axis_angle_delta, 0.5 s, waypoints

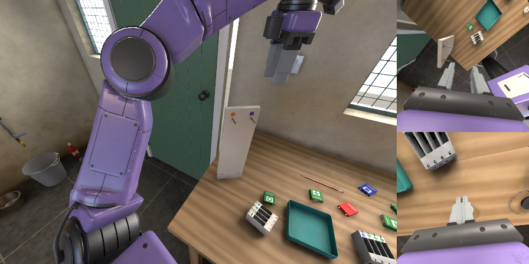R 517 -335 76, 5 4 -100, 23 -97 -3, 3. L 513 184 539, 0 0 -100, -67 -74 0, 38. Base. Camera 113 59 670, 56 53 -63, 69 -73 0

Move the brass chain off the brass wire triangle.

right position: -4.8 1.3 20.2; rotation: 0.72 -0.67 0.16 19.0; gripper: 0.0
left position: 0.2 -0.3 -2.6; rotation: 0.39 0.51 0.77 0.1; gripper: 1.3
base: 0.0 0.0 0.0
